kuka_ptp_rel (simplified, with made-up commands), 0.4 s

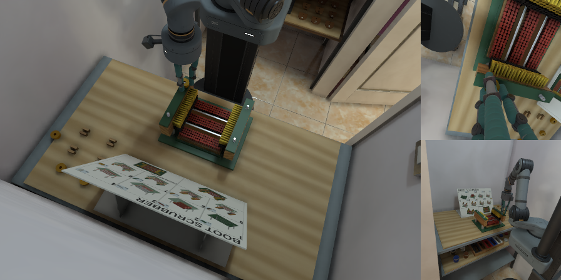R joints -49 76 14 116 -16 59 167, 433 -19 149, 0 0 -100, 49 87 0, 27. Torso joints 758. Base. Camera 887 208 838, -40 -11 -91, -37 93 5

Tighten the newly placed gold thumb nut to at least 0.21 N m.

PTP_REL {A1 0.10, A2 0.02, A3 -0.10, A4 0.11, A5 0.04, A6 -0.02, A7 -0.44}
GRIP(42.2)
